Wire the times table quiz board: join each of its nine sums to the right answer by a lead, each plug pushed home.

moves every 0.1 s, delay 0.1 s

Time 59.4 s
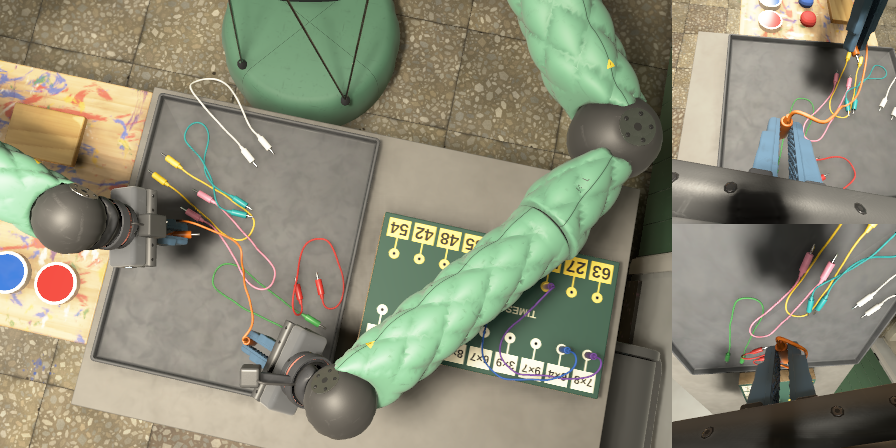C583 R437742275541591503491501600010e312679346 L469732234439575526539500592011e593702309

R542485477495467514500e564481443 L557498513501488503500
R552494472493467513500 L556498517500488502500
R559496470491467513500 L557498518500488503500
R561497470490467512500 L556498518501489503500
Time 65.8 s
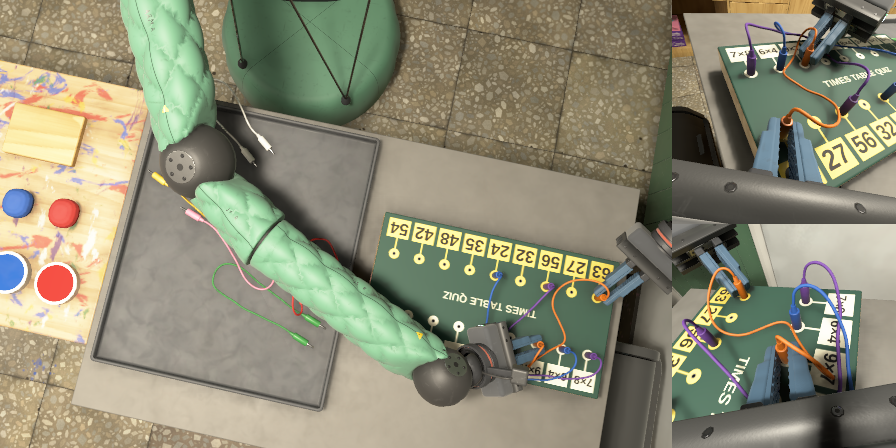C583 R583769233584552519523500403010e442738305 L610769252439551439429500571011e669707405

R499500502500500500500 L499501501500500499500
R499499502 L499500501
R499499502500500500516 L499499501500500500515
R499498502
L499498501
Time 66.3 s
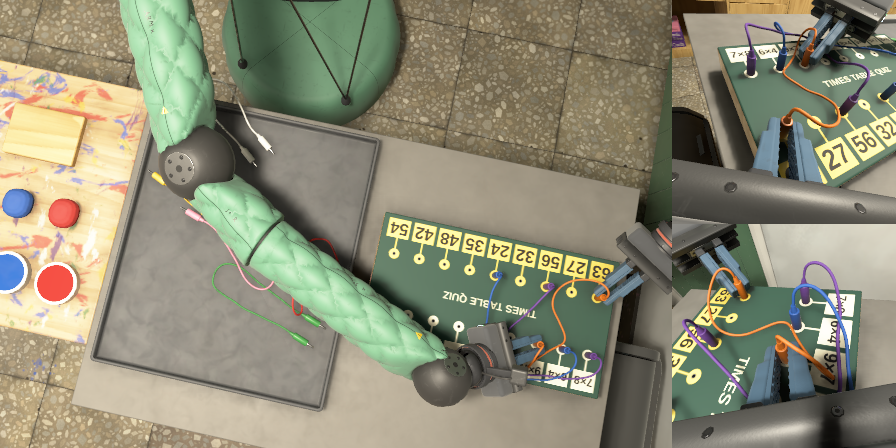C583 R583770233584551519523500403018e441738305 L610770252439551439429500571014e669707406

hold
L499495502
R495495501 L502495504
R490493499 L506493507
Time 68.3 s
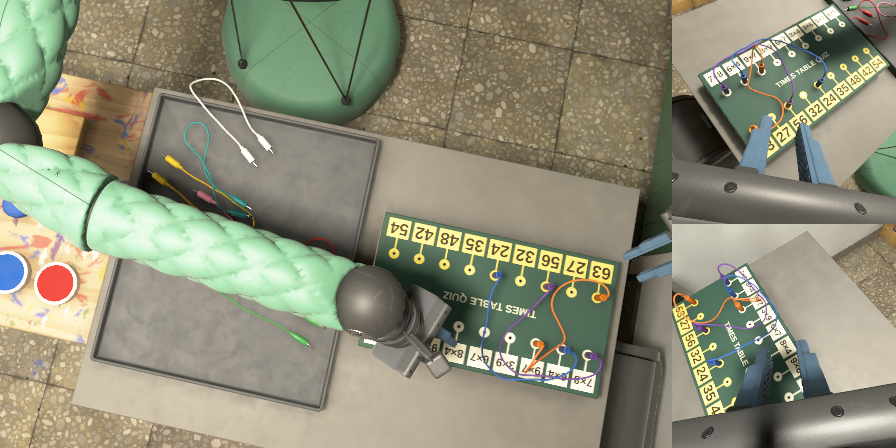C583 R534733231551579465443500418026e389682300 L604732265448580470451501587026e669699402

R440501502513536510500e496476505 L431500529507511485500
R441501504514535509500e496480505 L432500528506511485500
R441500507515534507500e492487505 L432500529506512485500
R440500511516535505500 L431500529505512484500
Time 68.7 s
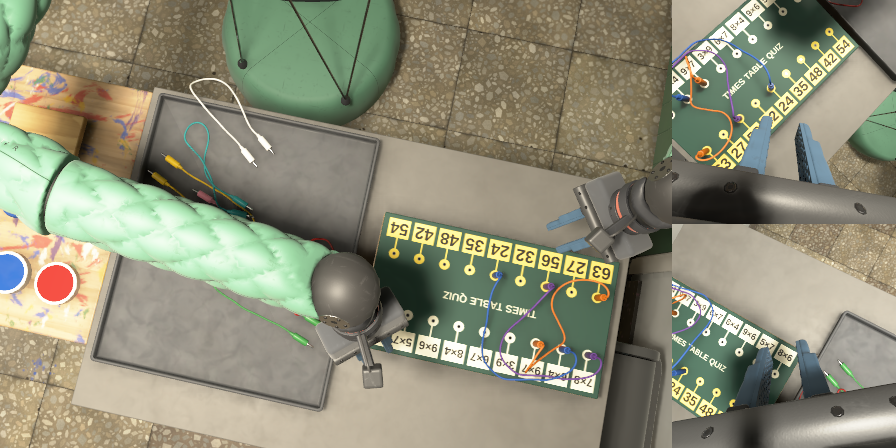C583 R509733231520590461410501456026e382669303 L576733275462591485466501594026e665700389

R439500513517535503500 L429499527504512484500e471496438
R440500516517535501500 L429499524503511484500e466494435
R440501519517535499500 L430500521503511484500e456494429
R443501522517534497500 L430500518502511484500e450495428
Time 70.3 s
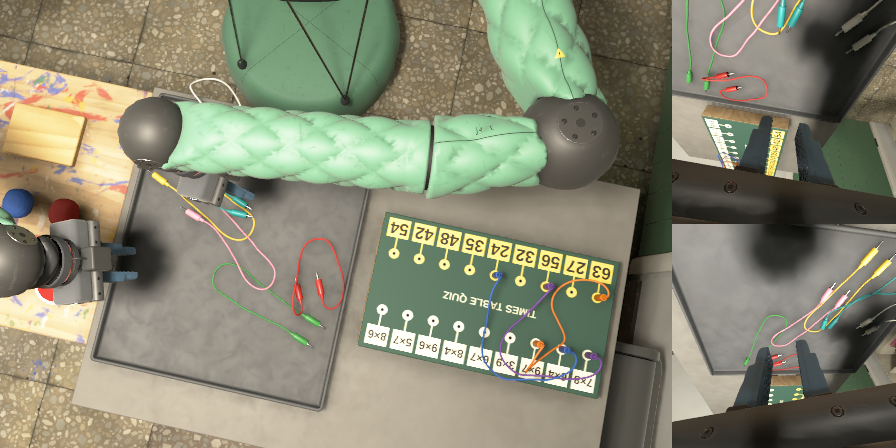C583 R418739264542591502493501600026e306683353 L462739294546588486529500596026e562678300

R496545506500518492500 L486553501495509489500e430453508
R501536502499509496500 L498552499496506493500e451484504
R502524500 L502546500498504497500e471514497
R502512500500501500500 L503532501e487521495
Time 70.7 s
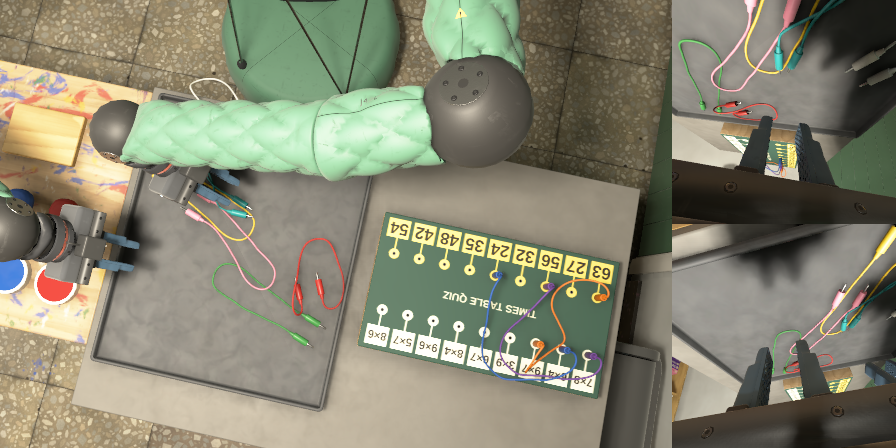C583 R414755267552585489521500598026e299690363 L453759295558577474541500591026e534658302

L501515501
L500504502
hold
hold
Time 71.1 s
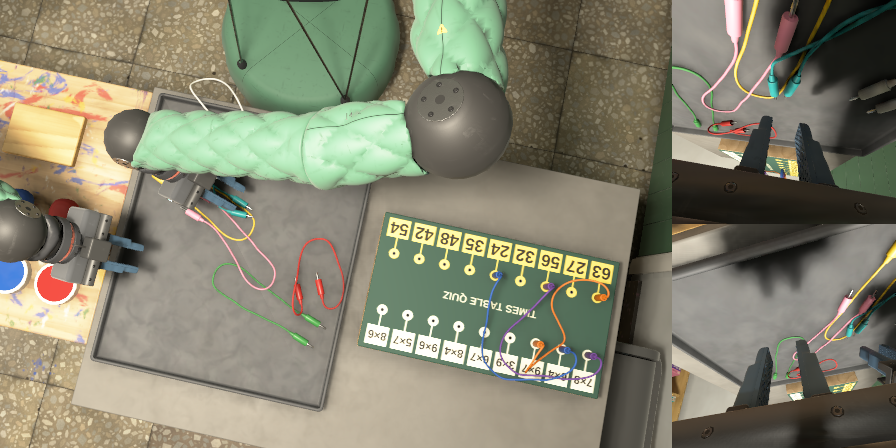C583 R414759267552585489522500598026e299691363 L453769294558577472543500590026e531663301

hold
hold
hold
R502498501 L502499501
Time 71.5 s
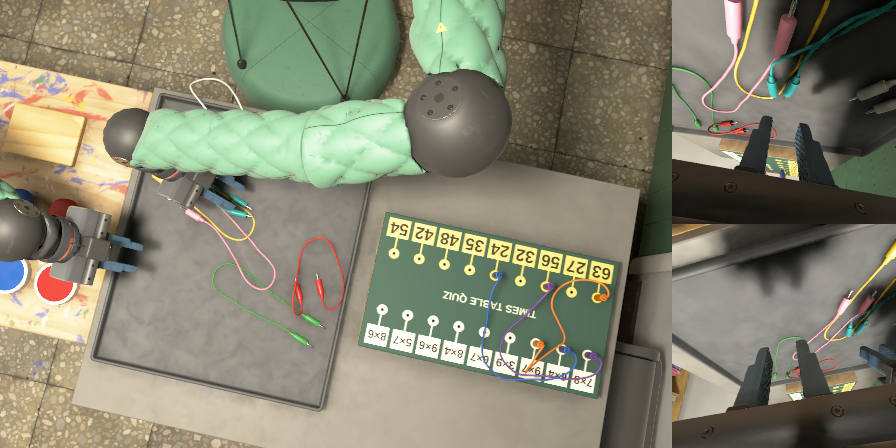C583 R414758267552585489522500598026e299691363 L453768294558577472543500590026e531663301

R503499501 L503499501
R503499501 L503500501
L502499501
R502498501
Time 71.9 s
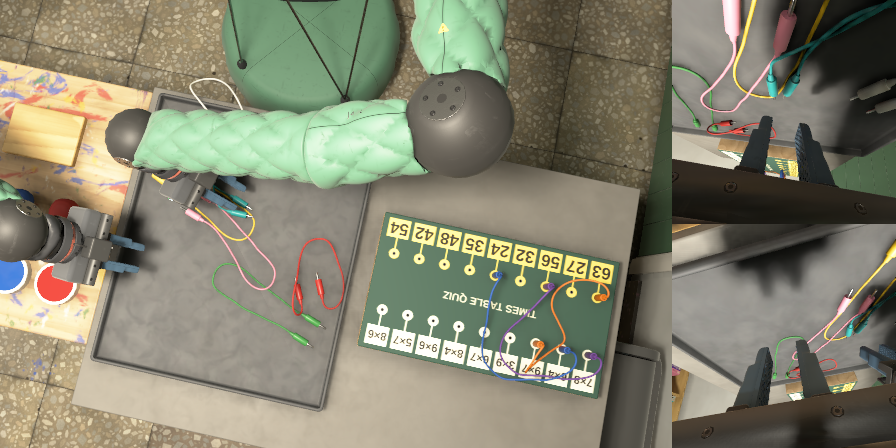C583 R415759267552585489522500598026e299691363 L454769294558577472543500590026e532663301

hold
L501499501500500500493
L500500502501502502500
L499503503502505504500
L498510504504508507500
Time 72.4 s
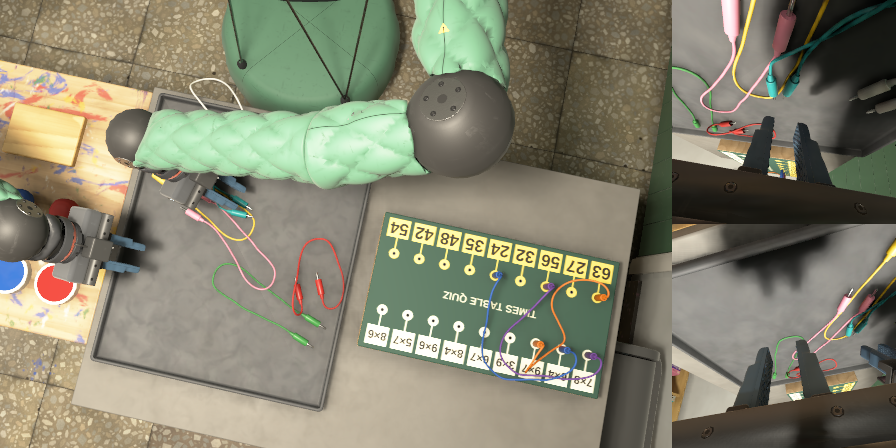C583 R415759267552585489522500598026e299691362 L454769295557578472544500590019e532663301

L498518505505510509500
L499523504504507506500
L500524502502503503500
L499518501500501501500
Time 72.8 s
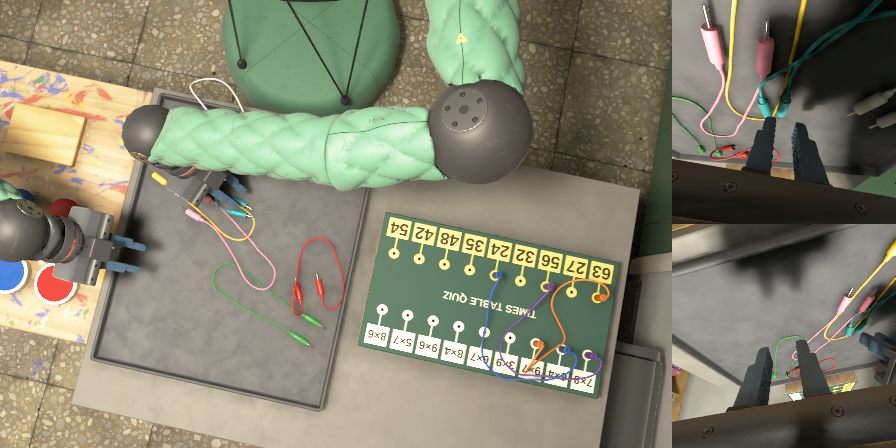C583 R415759267552585489522500598026e299691362 L453776296546584471554500584019e538668299

L500509501
L501503501
L501501501500500501482
L501501501
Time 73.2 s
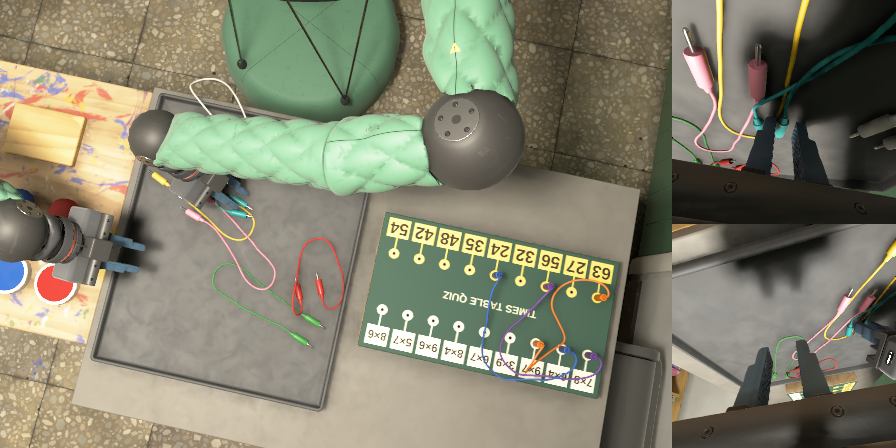C583 R415759267552585489522500598026e299691362 L453781296545584471554500584019e537671299

hold
hold
hold
hold
L501495502
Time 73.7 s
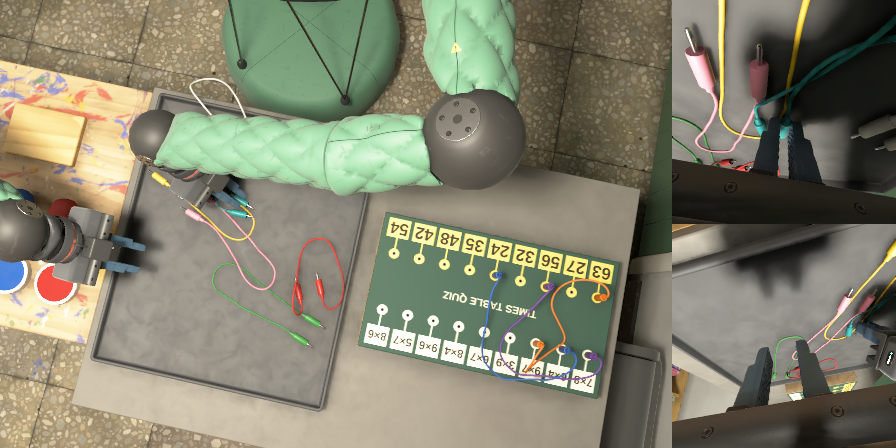C583 R415759267552585489522500598026e299691362 L453781296544585470554501584011e537671299

L501487501
L501474501501499500500
L502466501501497501500
L504468501503493506500
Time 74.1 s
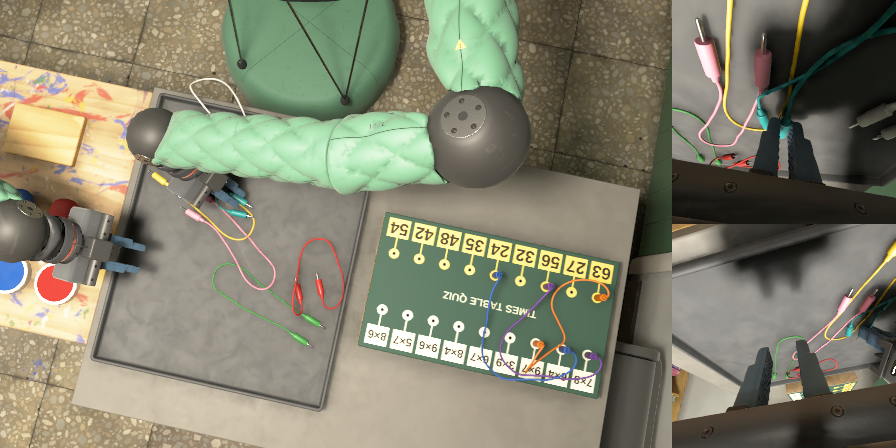C583 R415759267552585489522500598026e299691362 L452776296544585471554500584011e538669299

L506477501506487512500
R502499501 L509487500509482518500
R505499502 L511493500509478523500e558524502
R514499508 L513495500508476525500e565526506
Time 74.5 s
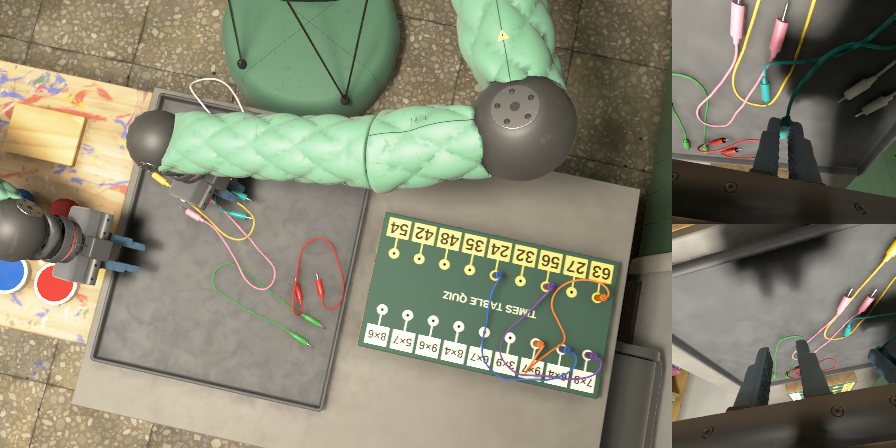C583 R415759267552585489522500598026e299691362 L454766296534593485539501592011e553668300

R525498515 L513495502506475527500
R540498524 L513495502504475527500
R551497530 L514495502501475527500
R557498533 L514496502499475527500
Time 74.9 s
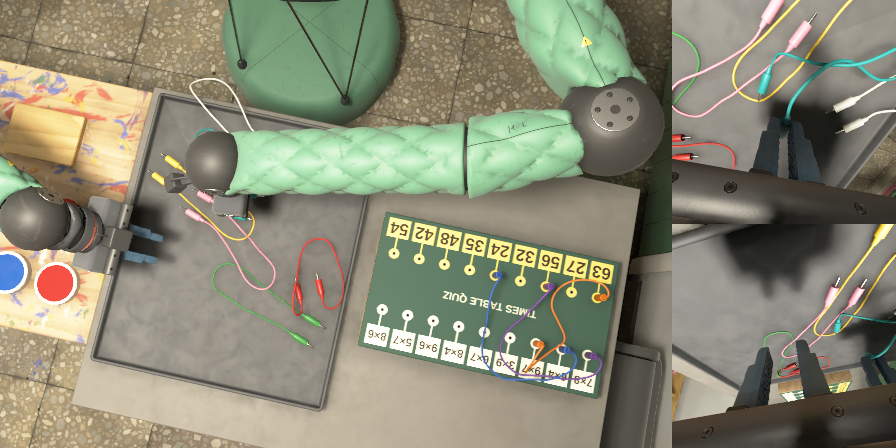C583 R425759273552585489522500598026e301691359 L459765296500600499504501600011e581678305

R557499533e522495469 L515497503496475527500
R549501528e521495471 L515497504494476526500
R538505523 L514497504492476525500
R523515515500499500500 L513497504490478523500
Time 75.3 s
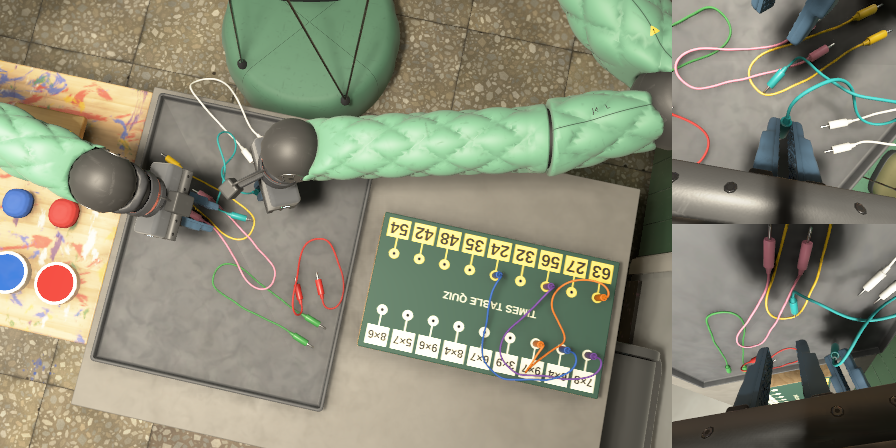C583 R447759285552585488522500598026e308688349 L465764297465593488469501595011e608690316

R511523507 L511499505490481519500
R503521502 L507499504493488512500
R501514501 L504499502496494506500
R500507501 L502499501498497503500
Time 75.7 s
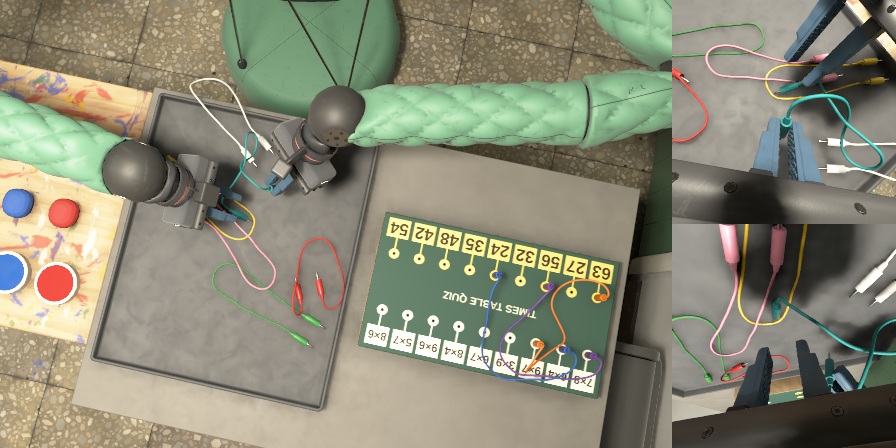C583 R453766289552585489521500598026e312692345 L470763298448578465445500583011e622703327

hold
hold
L500498501
hold
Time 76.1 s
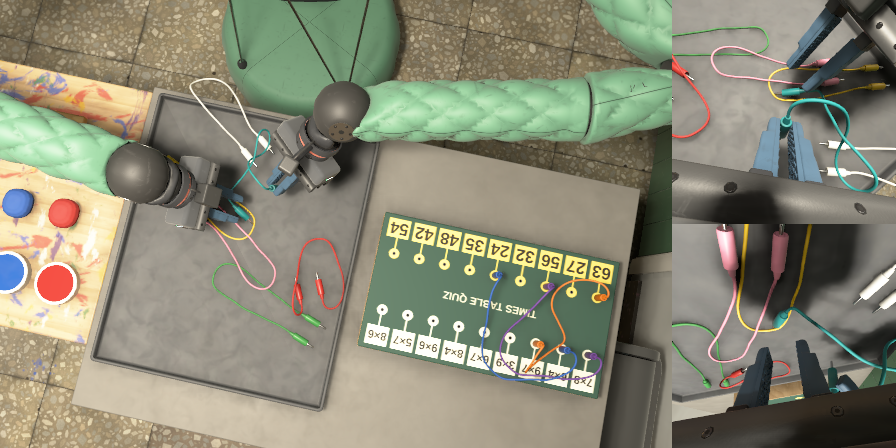C583 R453769289552585489521500598026e312693344 L470763298447576463442500582011e624706328

hold
R500499501 L500499501
R499499501 L499499501
hold
hold
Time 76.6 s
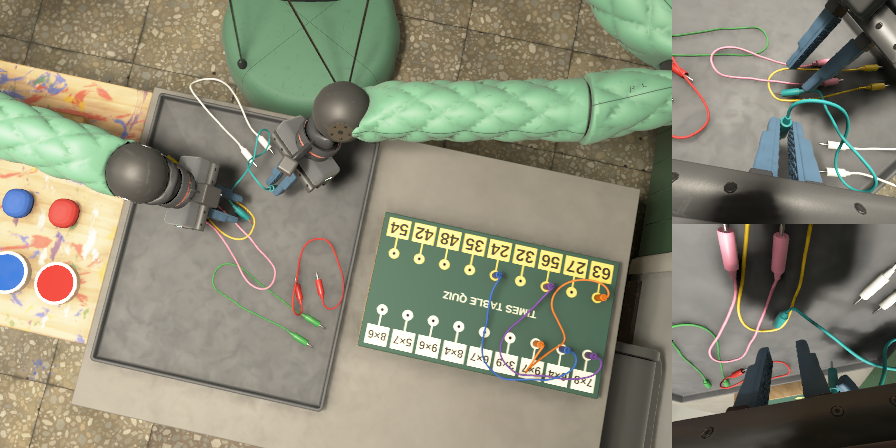C583 R453769289552585489521500598026e312693344 L470763298447576463442500582011e623706328

hold
hold
R502498501500500500506
R502498501500499501500
R503499502500498502500
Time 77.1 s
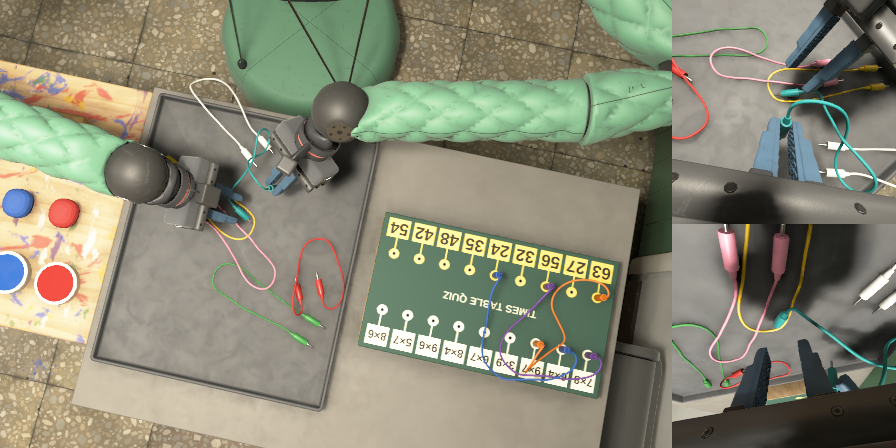C583 R453769289552585489521500598032e312693344 L470763298447576463442500582011e623706328

R504501502500498503500
R504505502500498503500e510499489
R503510502500498503500e511500489 Le499497499
R502515501
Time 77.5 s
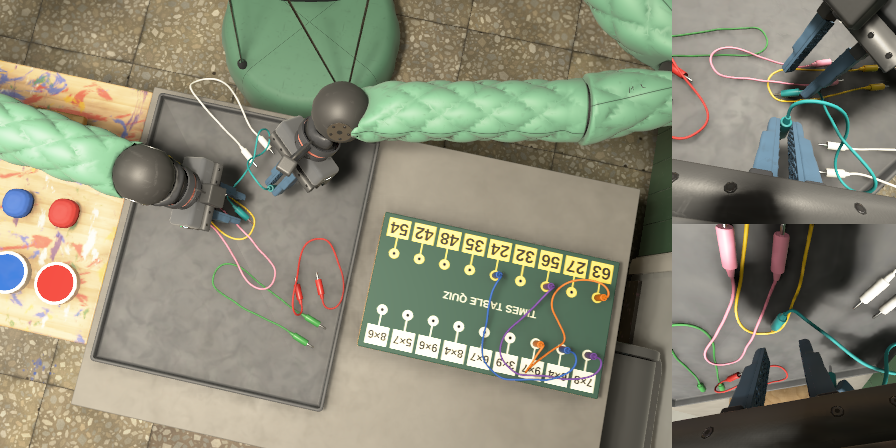C583 R454771290549587491518500598032e314692342 L470763298447576463442500582011e623706328

R501519501
R500520501
R501515501
R501509501
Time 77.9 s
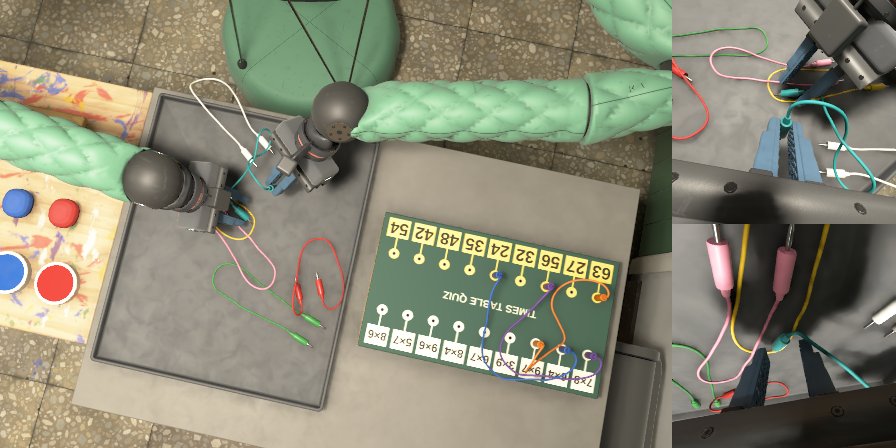C583 R455778290548587491517500599032e316695340 L470763298447576463442500582011e623705328

R501504501
hold
hold
R500499501500500500468
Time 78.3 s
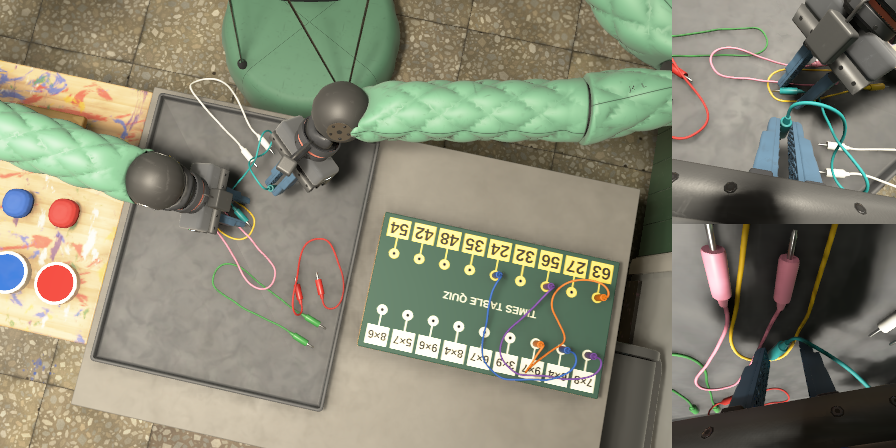C583 R455780290548587491517501599032e316696340 L470763298447576463442500582011e623705328

hold
hold
hold
hold
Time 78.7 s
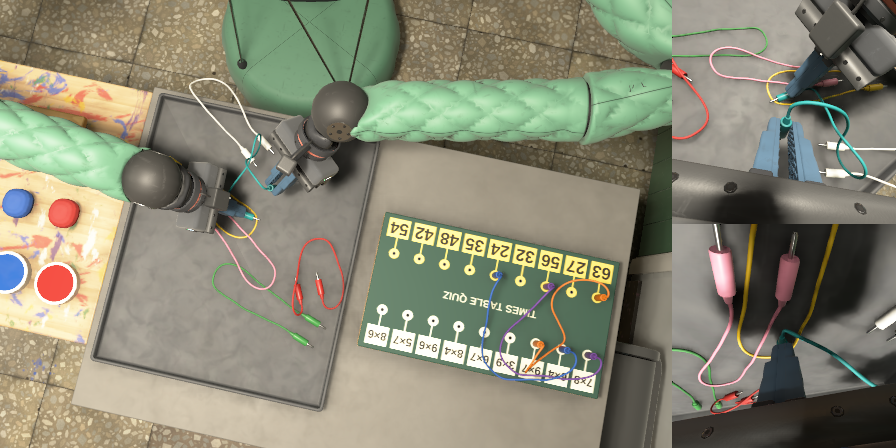C583 R454779290548587491517501598000e315696341 L470763298447576463442500582011e623705328

hold
hold
hold
R503504501
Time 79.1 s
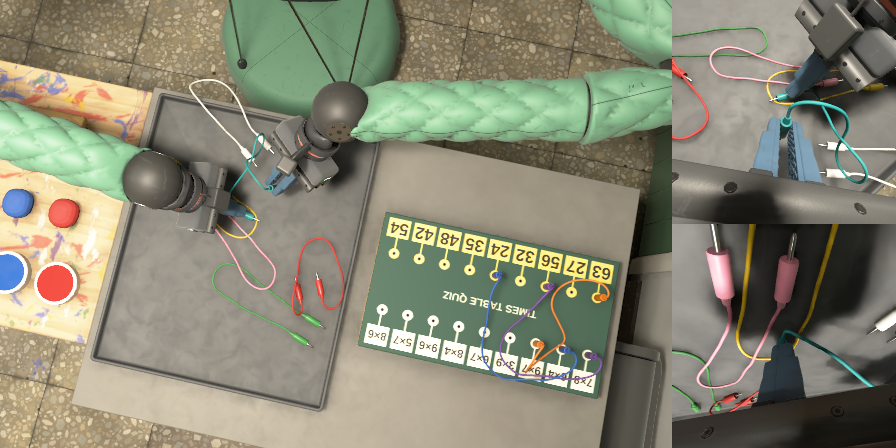C583 R454779290548587491517501598000e315696340 L470763298447576463442500582011e623705328

hold
hold
hold
hold
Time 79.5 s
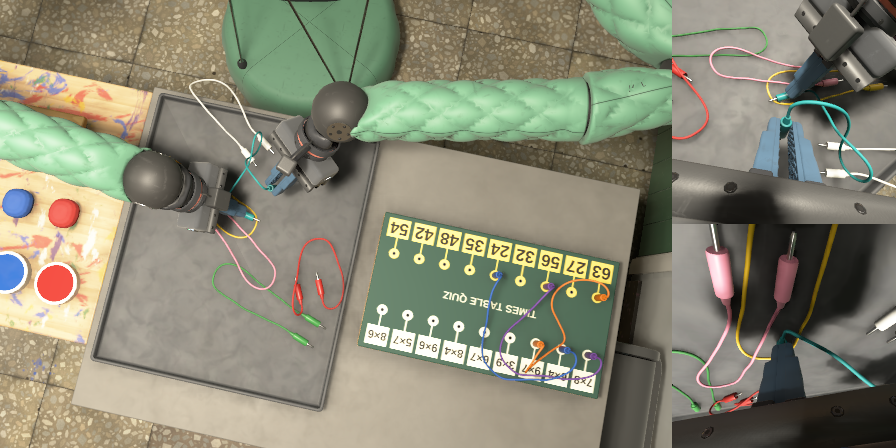C583 R454779290548587491517501599000e316696340 L470763298447576463442500582011e623705328

hold
hold
hold
hold
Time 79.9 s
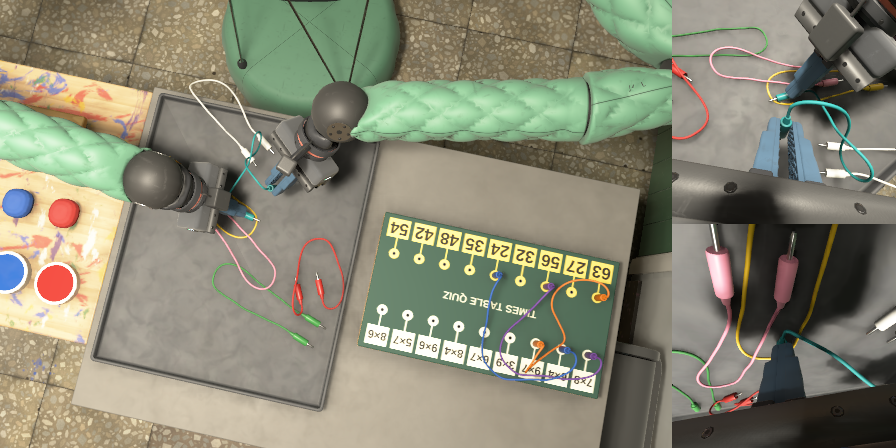C583 R454779290548587491517501599000e316696340 L470763298447576463442500582011e623705328

R502502501
R501500501
hold
R501499501499500500522
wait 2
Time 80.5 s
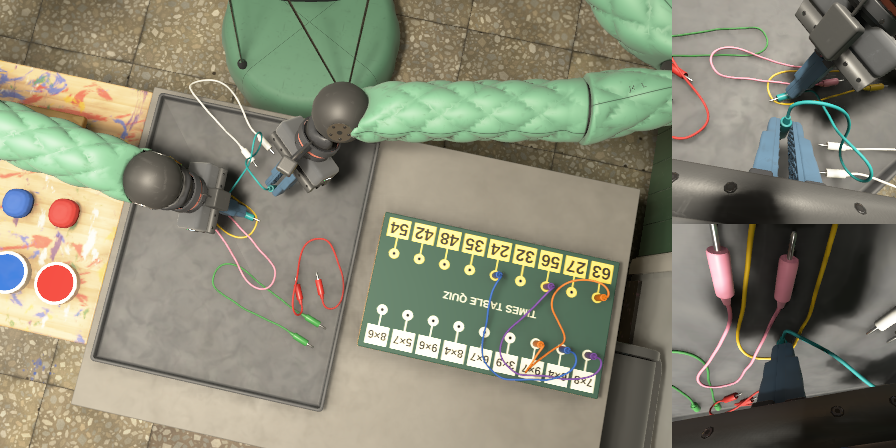C583 R454779290548587491517501599006e315696340 L470763298447576463442500582011e623705328

R501498501
hold
hold
hold
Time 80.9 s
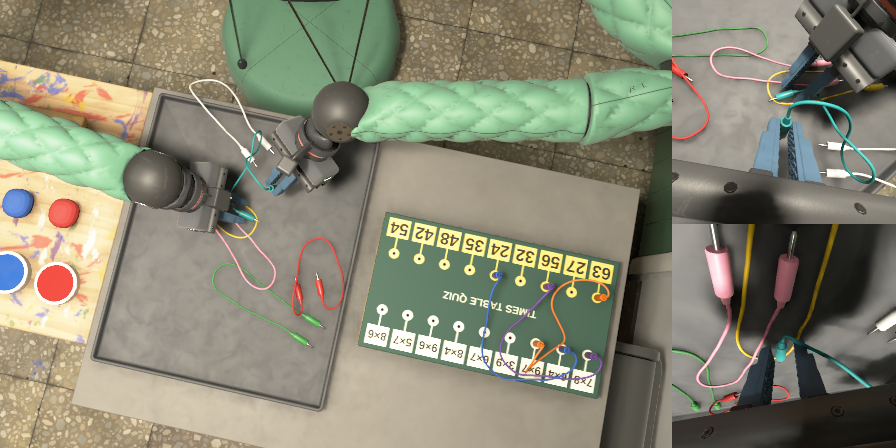C583 R454779290548587490517501599022e315696340 L470763298447576463442500582011e623705328

R502498500501500499500
R504499499501501498500
R506500498500501498500
R506501498500501497500
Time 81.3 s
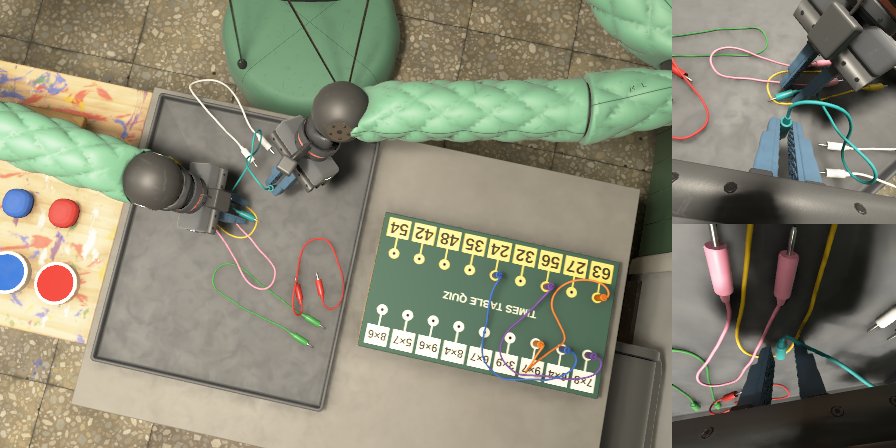C583 R455779289549586491518500598022e315697340 L470763298447576463442500582011e623705328

R505502498e504503495
R503504499499501499500
R502503500
R501503502
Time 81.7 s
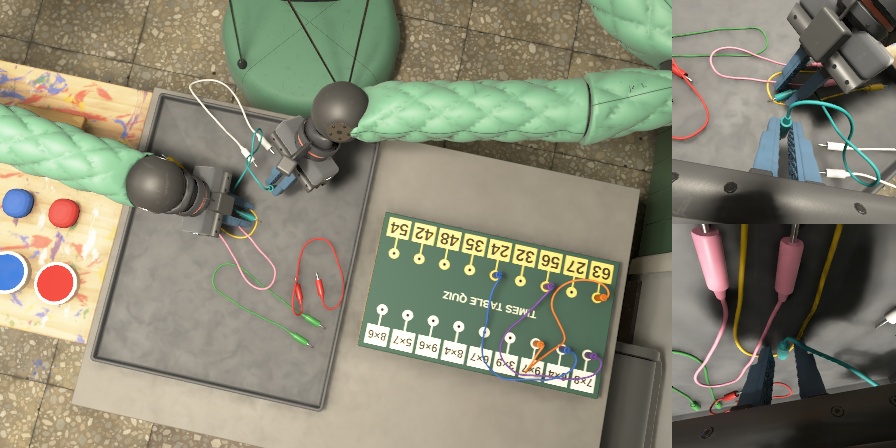C583 R457780288552585490519500598022e316697339 L470763298447576463442500582011e623704328

hold
R501501501500500500478
hold
hold
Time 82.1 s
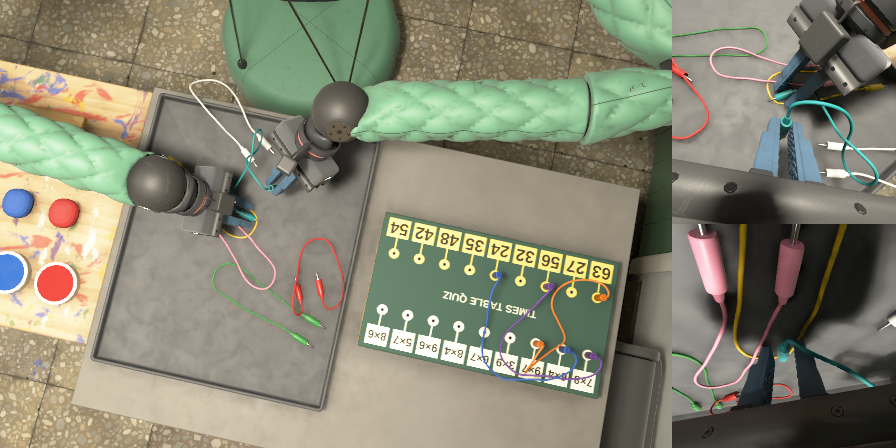C583 R457781288552585490519500598022e316698339 L470763298447576463442500582011e623705328

hold
hold
hold
hold
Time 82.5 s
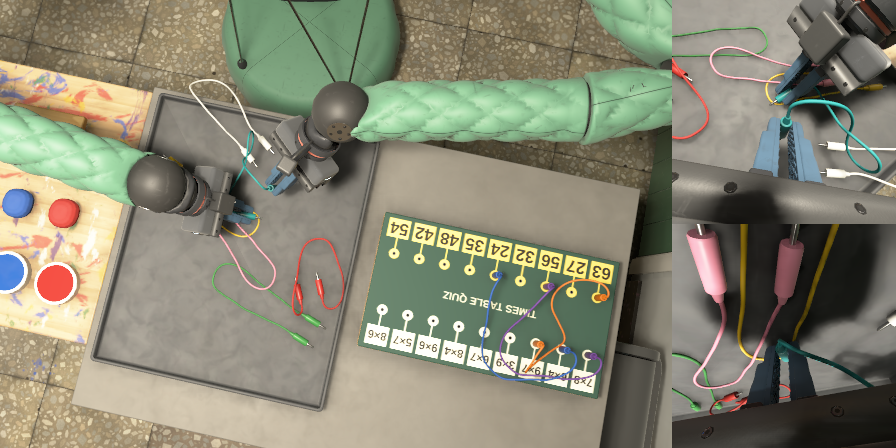C583 R457781288552585490519500598011e316698339 L470763298447576463442500582011e623705328

hold
hold
R501496501500500500500 L500495501
R501489501 L500489501
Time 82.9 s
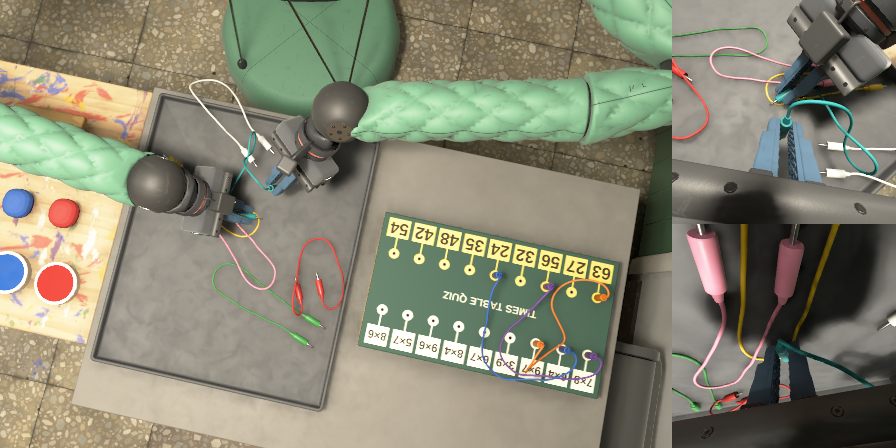C583 R457781288552585490519500598011e316698339 L470763298447576463442500582011e623705328

R501475501 L501476501
R501460501e499484501 L501461502e500476499
R501448501500497500500e500477501 L504448501e504467503
R503440499500492500500 L508443499e508465507
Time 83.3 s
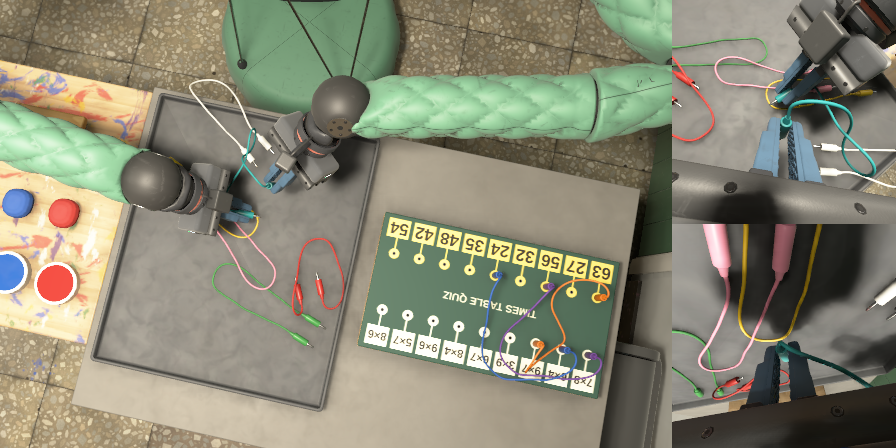C583 R457772288552585490519500598011e315694341 L470754298447576463442500582011e623699328

R510438493500483500500 L519448496500499501500e519471517
R519440487500474500500 L531459493499499502500
R529448480500469500500 L540474490498499502500
R538456475500465500500 L546487489498498502500
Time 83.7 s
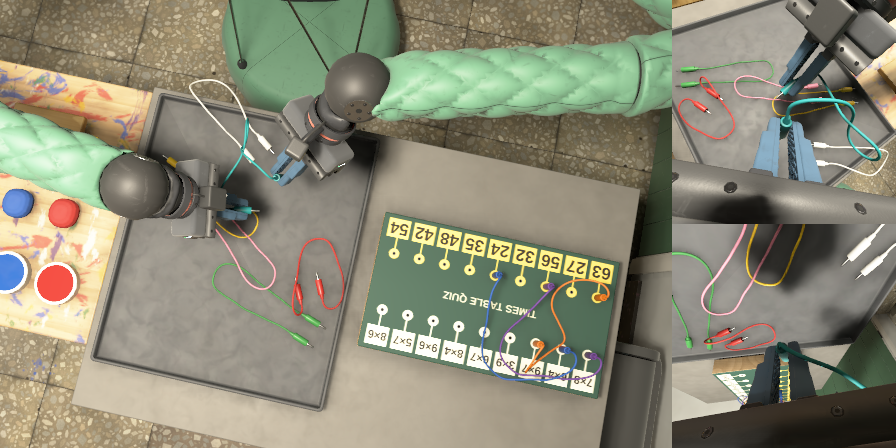C583 R460748285553585501497500600011e318685338 L477734297447575461441500581011e631687335

R541474474500465502500 L547496489499498503500e535505540
R542486474499464503500 L547498489498499503500
R543494474496464506500 L547498490498499502500
R543496474492464509500 L547499490498498502500
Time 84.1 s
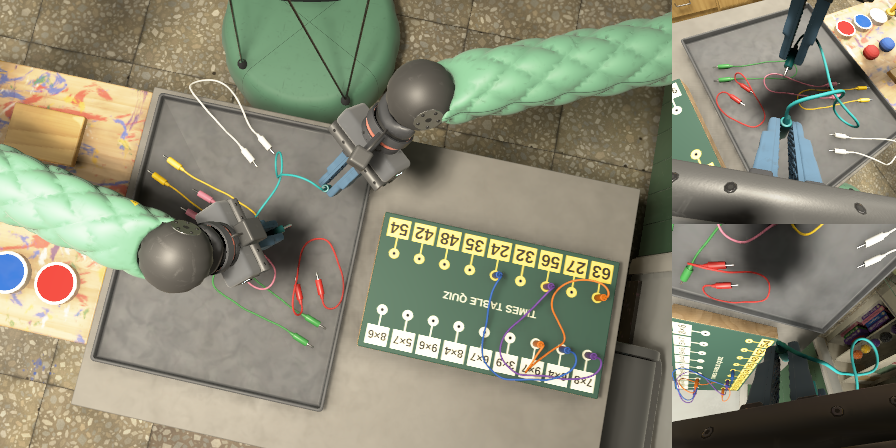C583 R476735275544586527449499586011e340684320 L496731292445572459440500580011e646688352

R543497475488465510500 L546498490498498502500e525507540
R542498476486465510500 L545498490498498502500e523506539
R542498476484465508500 L544498489498498502500e518505536
R542497476482465506500e570486482 L545499488498498502500e516506536
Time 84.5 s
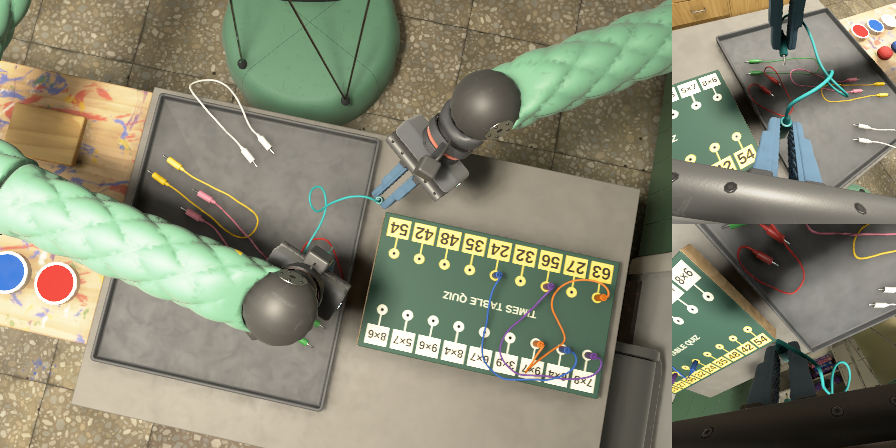C583 R495734264517594531413500550011e372679305 L516730287444570455438500578011e658691371

R542498478482465504500 L545499487
R541496479481465502500 L544497486498499502500
R542498480481464500500 L544499484498498502500
R541497482482465497500 L543499484498498502500
